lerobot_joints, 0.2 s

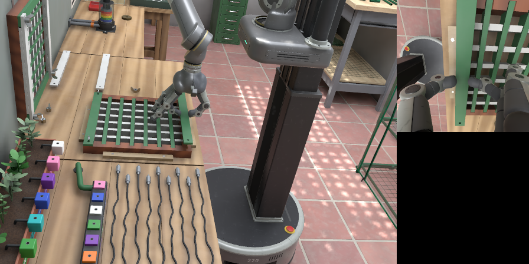R joints 33 87 68 136 -130 87 79, 359 193 841, 3 0 -100, 100 0 3, 22, tips 0 -25 158, 30 106 171, 0 21 160, -30 103 173. Torso joints 850. Base. Camera 543 1468 1600, -16 -83 -54, -99 10 13
{"j1.pos": 32.8, "j2.pos": 86.6, "j3.pos": 68.4, "j4.pos": 135.6, "j5.pos": -130.4, "j6.pos": 86.6, "j7.pos": 79.5, "grip.pos": 15, "thumb_x.pos": 0.0, "thumb_y.pos": -24.6, "thumb_z.pos": 158.1, "index_x.pos": 30.3, "index_y.pos": 106.3, "index_z.pos": 171.3, "middle_x.pos": 0.0, "middle_y.pos": 20.8, "middle_z.pos": 160.1, "ring_x.pos": -30.3, "ring_y.pos": 102.9, "ring_z.pos": 172.7, "t1.pos": 850.0, "forward.pos": 0.0, "left.pos": 0.0, "turn_left.pos": 0.0}

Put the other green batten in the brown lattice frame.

{"j1.pos": 32.8, "j2.pos": 86.7, "j3.pos": 68.1, "j4.pos": 135.5, "j5.pos": -130.6, "j6.pos": 86.4, "j7.pos": 79.4, "grip.pos": 5, "thumb_x.pos": 0.0, "thumb_y.pos": -22.0, "thumb_z.pos": 156.9, "index_x.pos": 30.3, "index_y.pos": 112.8, "index_z.pos": 166.4, "middle_x.pos": 0.0, "middle_y.pos": 16.4, "middle_z.pos": 158.4, "ring_x.pos": -30.3, "ring_y.pos": 102.8, "ring_z.pos": 172.8, "t1.pos": 850.0, "forward.pos": 0.1, "left.pos": 0.0, "turn_left.pos": 0.0}
